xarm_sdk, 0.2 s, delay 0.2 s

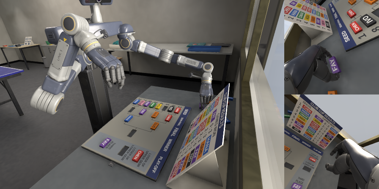R 400 -351 334, 0 0 -100, 100 -1 0, 17, tips 15 24 124, 15 69 125, 7 43 74, -10 40 66, -22 39 60. L 637 182 15, 0 0 -100, -18 98 0, 37, tips 15 -11 125, 15 -81 125, 6 -43 69, -9 -40 61, -20 -39 55. Base. Camera 756 -749 546, -47 77 -44, 87 49 -7
right.set_servo_cartesian([400.3, -350.8, 334.4, -179.9, -0.2, 89.6])
right.set_gripper_position(154)
right.move_thumb(15.2, 24.0, 124.5)
right.move_index(15.1, 69.3, 124.9)
right.move_middle(6.7, 43.4, 73.9)
right.move_ring(-9.9, 40.2, 65.8)
right.move_little(-21.5, 39.3, 59.5)
left.set_servo_cartesian([637.5, 182.0, 15.1, -179.9, 0.2, -169.8])
left.set_gripper_position(323)
left.move_thumb(14.9, -10.6, 124.5)
left.move_index(15.0, -80.8, 125.5)
left.move_middle(6.4, -43.4, 68.5)
left.move_ring(-9.5, -39.9, 61.2)
left.move_little(-20.5, -39.1, 55.1)
base.move(0.0, 0.0, 0.0)

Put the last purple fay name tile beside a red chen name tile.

right.set_servo_cartesian([400.0, -350.7, 334.5, -179.9, -0.2, 89.6])
right.set_gripper_position(153)
right.move_thumb(15.4, 24.6, 124.0)
right.move_index(15.7, 68.5, 124.9)
right.move_middle(6.6, 43.5, 74.1)
right.move_ring(-9.9, 40.4, 65.8)
right.move_little(-21.4, 39.5, 59.2)
left.set_servo_cartesian([613.4, 132.1, 39.7, -179.9, 0.0, -170.8])
left.set_gripper_position(202)
left.move_thumb(14.8, -14.1, 124.4)
left.move_index(15.1, -77.7, 125.4)
left.move_middle(6.4, -44.1, 67.7)
left.move_ring(-10.5, -41.4, 59.3)
left.move_little(-20.6, -39.6, 53.6)
base.move(0.0, -0.1, 0.0)
